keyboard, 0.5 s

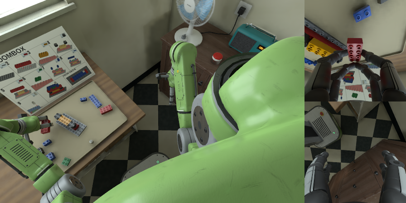R 103 621 390, -3 100 2, -10 -2 99, 126, tips 18 -74 147, 18 74 147, -18 74 147, -18 -74 147. L -536 669 229, -12 90 41, -96 0 -28, 25, tips 19 19 146, 18 -22 146, -18 -4 145, -18 5 145. Base. Camera 1538, 0 89 46, 100 0 0

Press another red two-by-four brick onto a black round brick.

L> d25 r21 w24 q27 x15
